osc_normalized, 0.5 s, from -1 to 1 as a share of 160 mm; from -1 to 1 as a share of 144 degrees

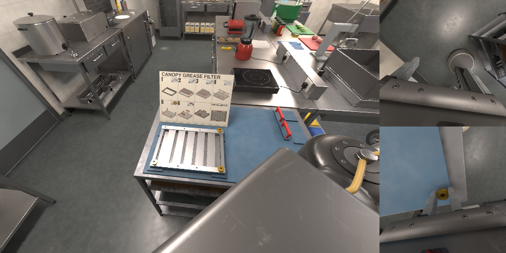R -19 -719 41, 0 0 -100, -66 -75 0, 27. L 418 474 326, 0 0 -100, 0 -100 0, 110. Base. Head -35 48. Camera 115 -46 700, 55 -38 -74, -57 -82 0

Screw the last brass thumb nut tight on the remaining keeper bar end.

[0.143, 0.098, 0.268, -0.001, 0.000, 0.023, 1.00, 0.000, 0.000, 0.000, 0.000, 0.000, 0.000, -1.00, 0.000, 0.000, 0.000, 0.000, 0.000]
